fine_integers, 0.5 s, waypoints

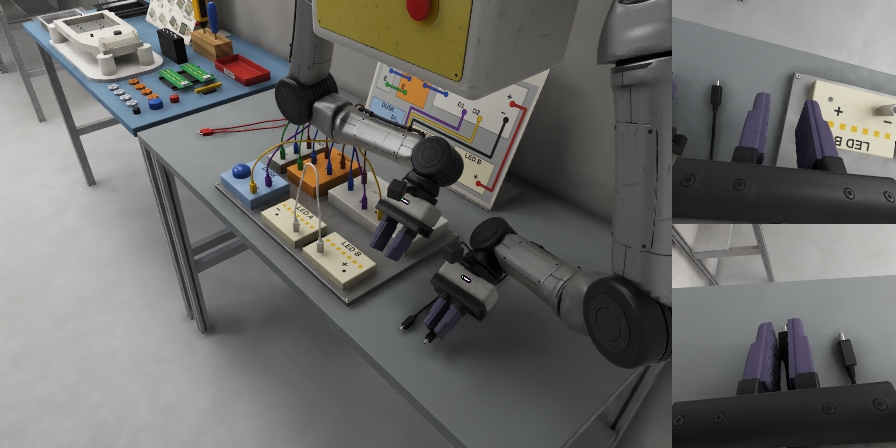R -50 -119 46, -87 -6 -49, -10 99 6, 11. L -34 24 111, -69 -5 -72, -7 100 0, 26. Base. Camera -530 -473 714, 48 62 -62, 78 -62 -1
-4998,-11883,4560,1422,-20826,46,1082,-3448,2369,11061,838,-23725,289,2581,0,0,0

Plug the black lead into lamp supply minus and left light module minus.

-2619,-18810,5330,5588,-21166,-174,0,-3998,-92,7198,1257,-22624,597,2581,-1,3,0
